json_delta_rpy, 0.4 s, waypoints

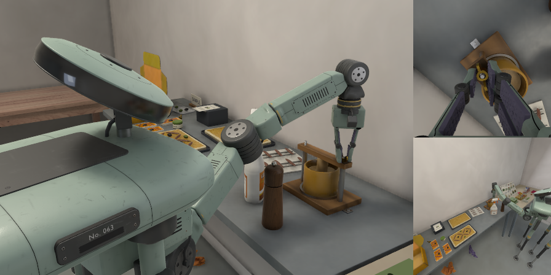R 827 -116 174, 0 0 -100, -56 83 0, 16. Base. Camera -223 -600 621, 66 67 -33, 70 -71 -3

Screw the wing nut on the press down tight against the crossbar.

{"arm": {"position": {"x": -0.7, "y": -1.1, "z": 0.9}, "rotation": {"roll": 0.0, "pitch": 0.0, "yaw": -48.3}, "grip": 0.06}, "base": {"forward": -0.1, "left": -0.2, "turn_left": 0.0}}
